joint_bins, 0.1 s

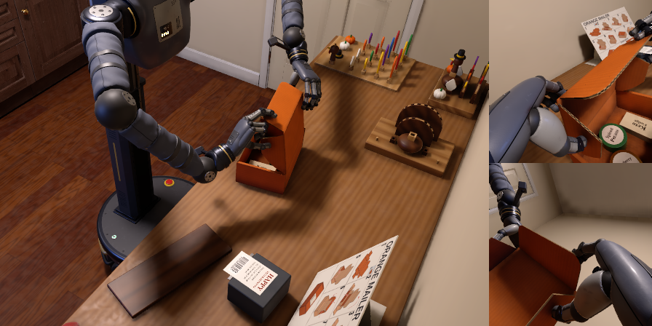R joints 86 46 -136 92 -111 -71 170, 543 -107 221, 59 78 -23, -14 38 92, 75, tips 14 2 124, 23 92 125, 6 92 125, -10 40 66, -21 39 60. L joints 82 57 -103 114 37 -18 74, 538 100 188, 11 -51 -86, -87 36 -32, 54, tips 14 -12 125, 21 -81 125, 4 -81 125, -12 -82 122, -28 -84 110. Torso joints 798. Base. Camera 999 -1115 1118, -34 65 -68, 86 51 6

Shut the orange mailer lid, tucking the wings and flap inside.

123 128 132 123 118 123 130 196 128 128 128 128 128 128 128 128 128 128 128 128 128 128 128 115 131 140 134 109 123 134 143 128 128 128 128 128 128 128 128 128 128 128 128 128 128 128 126 128 128 128
